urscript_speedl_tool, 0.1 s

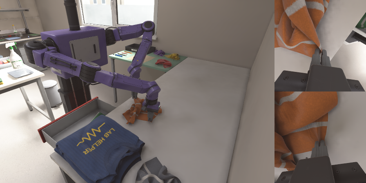R 84 622 733, 0 100 0, 94 0 -35, 3. L -17 596 944, 0 100 0, -94 0 35, 7. Base. Camera 1416, 0 50 86, 100 0 0

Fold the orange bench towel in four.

speedl(in_tool([0.000, 0.000, 0.000, 0.00, 0.00, 0.00]), a=5) # right
rq_move(254) # right
speedl(in_tool([-0.004, 0.032, 0.010, 0.00, 0.00, 0.00]), a=5) # left
rq_move(240) # left
set_base([0.000, 0.000, 0.00])
